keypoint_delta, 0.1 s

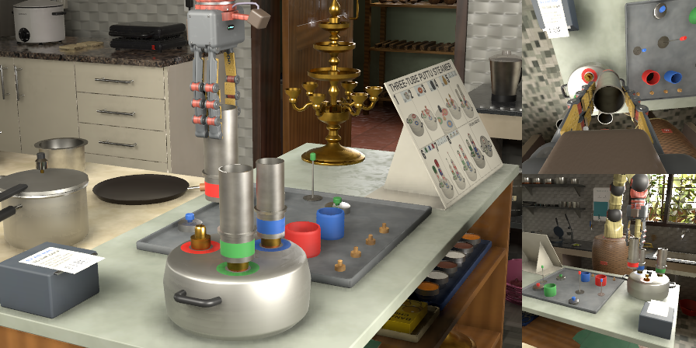R -68 283 1365, 1 100 1, 51 -1 86, 54. Base. Camera 571, 0 26 96, 100 1 0

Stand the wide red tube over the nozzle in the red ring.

R478497456502500504496501494 B500500500
